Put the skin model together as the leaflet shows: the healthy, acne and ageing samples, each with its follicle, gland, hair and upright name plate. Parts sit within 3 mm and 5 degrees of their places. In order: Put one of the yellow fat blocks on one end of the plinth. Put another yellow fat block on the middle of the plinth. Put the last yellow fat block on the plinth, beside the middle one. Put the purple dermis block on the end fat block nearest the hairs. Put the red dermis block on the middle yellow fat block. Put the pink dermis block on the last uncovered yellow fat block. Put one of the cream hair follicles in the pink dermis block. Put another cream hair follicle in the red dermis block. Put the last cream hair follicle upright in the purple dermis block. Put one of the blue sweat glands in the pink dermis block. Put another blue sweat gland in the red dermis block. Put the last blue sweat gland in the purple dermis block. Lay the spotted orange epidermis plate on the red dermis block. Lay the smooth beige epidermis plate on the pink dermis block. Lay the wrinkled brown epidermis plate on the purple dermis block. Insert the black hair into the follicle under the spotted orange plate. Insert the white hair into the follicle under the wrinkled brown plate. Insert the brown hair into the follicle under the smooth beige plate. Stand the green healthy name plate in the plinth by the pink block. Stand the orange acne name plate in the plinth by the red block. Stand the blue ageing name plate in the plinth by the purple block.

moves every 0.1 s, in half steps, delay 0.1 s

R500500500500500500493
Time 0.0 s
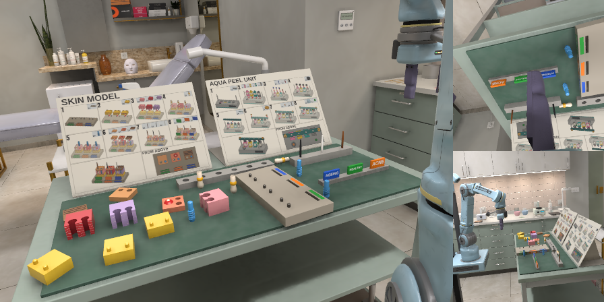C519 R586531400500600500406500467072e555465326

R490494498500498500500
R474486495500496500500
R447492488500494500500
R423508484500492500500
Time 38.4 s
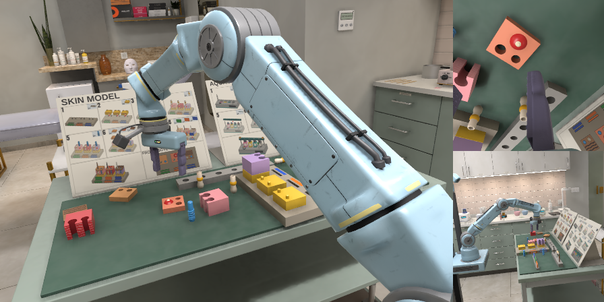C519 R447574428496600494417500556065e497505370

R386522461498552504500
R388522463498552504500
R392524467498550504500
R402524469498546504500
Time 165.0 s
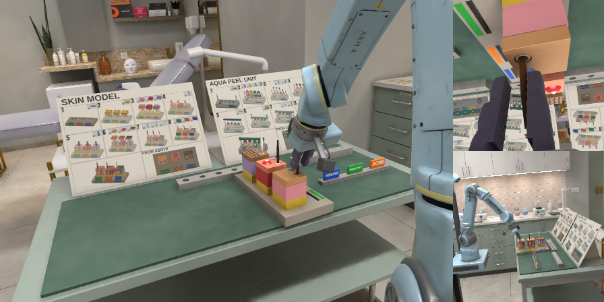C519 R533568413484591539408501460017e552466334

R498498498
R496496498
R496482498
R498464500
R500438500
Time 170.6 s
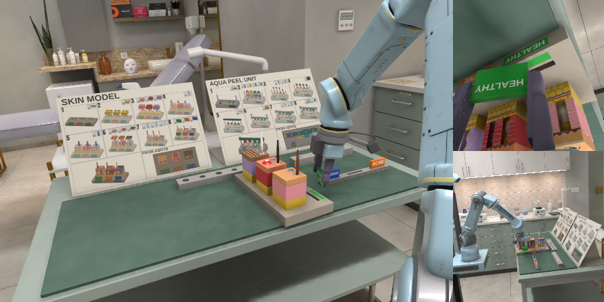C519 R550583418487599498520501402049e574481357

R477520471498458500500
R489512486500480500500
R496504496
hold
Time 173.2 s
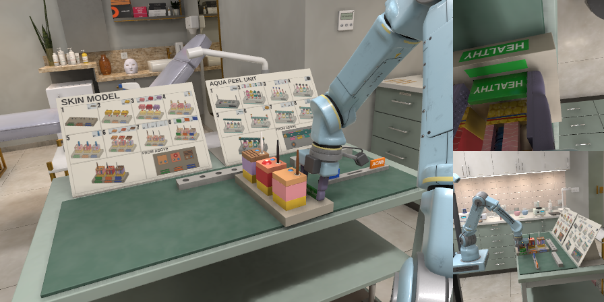C519 R547590414487599496539501408056e575483360

R500466498
R504446504500508500500
R513428513500520500500
R534440532500538500500
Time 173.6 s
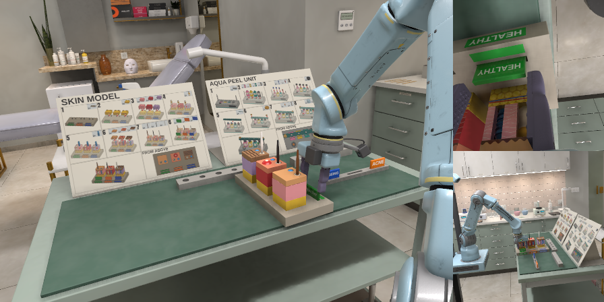C519 R548581414487599496535501406056e573479354

R561472557498560500500
R580502576498574500505
R584512582500580500500
R584514578500578498500
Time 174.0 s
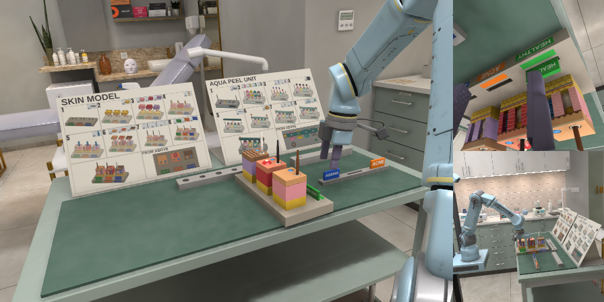C519 R562576427487599502489500401060e576482359

R584514580500578498500
R586516580500578498500
R586516580500580498500
R582516576500576498500
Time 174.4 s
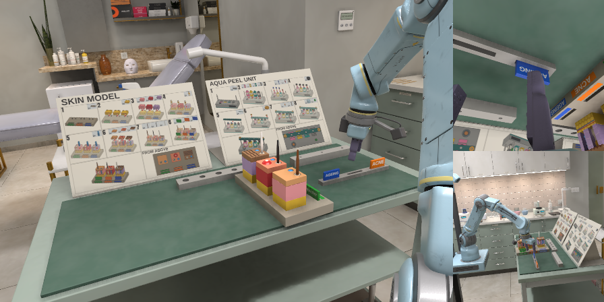C519 R581579444491599508435500424061e578492370

R573518569500570498500
R559524555502554498500
R538526536502532500500
R519520519500516500500
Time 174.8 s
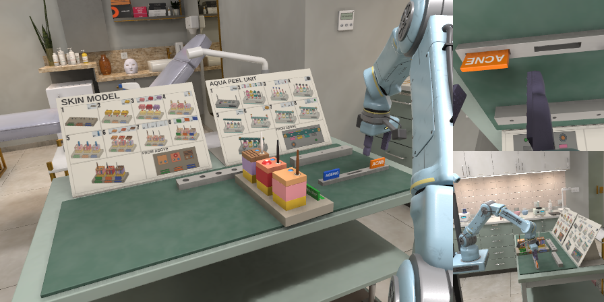C519 R595583457496599511408501461061e579502379

R508512508
hold
hold
R500516500502500500500
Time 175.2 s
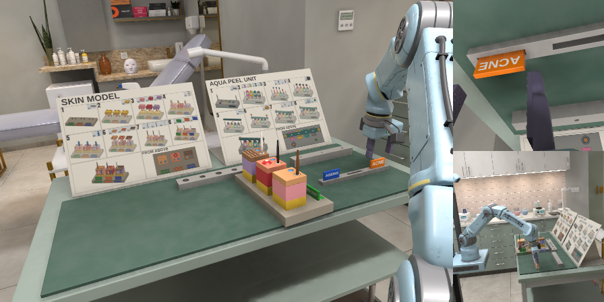C519 R597585459496599511406501465061e580504380

R500532500
R502536500
R504526502
R504514502
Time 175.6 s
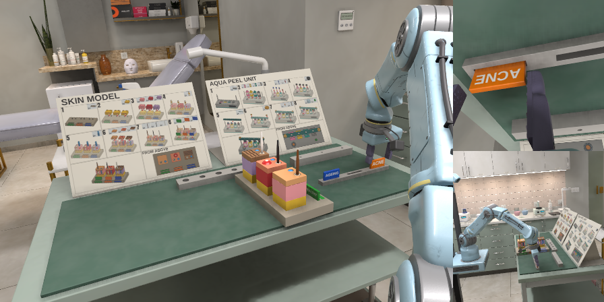C519 R597591459496599512406501465061e581506381

hold
hold
R500500500500500500480
hold
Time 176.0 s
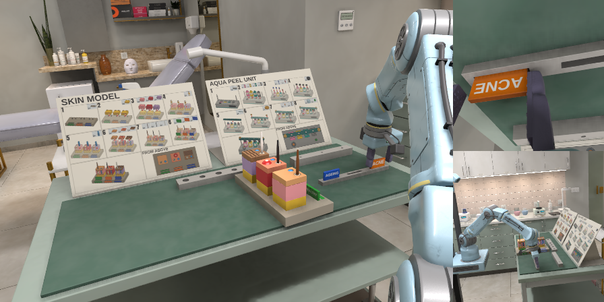C519 R597592459496599512406501465061e581506382

hold
hold
hold
hold
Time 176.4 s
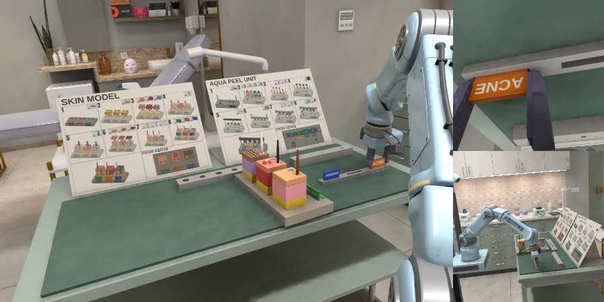C519 R597592459496599512406501465049e581506382

hold
R498500500500500500490
hold
hold
hold
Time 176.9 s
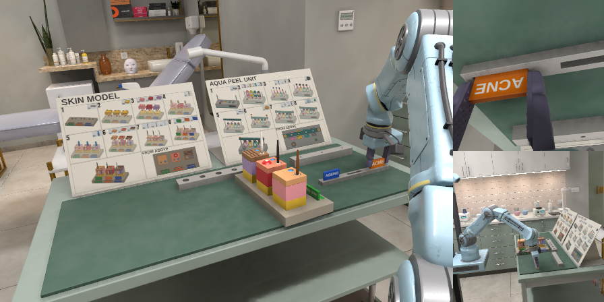C519 R597592459496599512406501465049e581506382

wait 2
R500476500
R496452498500492500500
R469440485502466500500
R439444471500438500500
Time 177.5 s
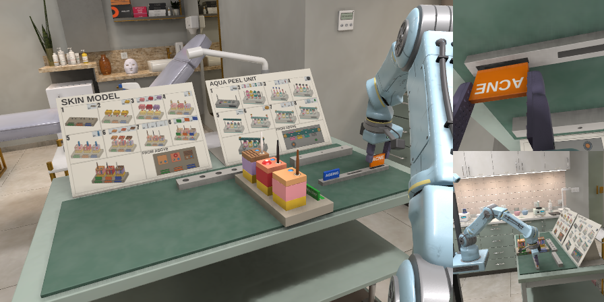C519 R596586459496599512408501460049e580502379

R410462458500420500500
R398488451500416500500e491462468
R389502447498414500500e491470472
R387504447498414500500
